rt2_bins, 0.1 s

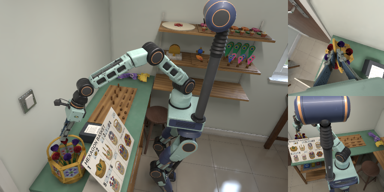R 601 457 281, 39 28 -88, 57 -82 -1, 8. Base. Camera 149 1045 970, 10 -83 -55, -99 -15 6

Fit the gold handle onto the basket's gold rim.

0 128 128 128 128 128 128 199 128 128 128
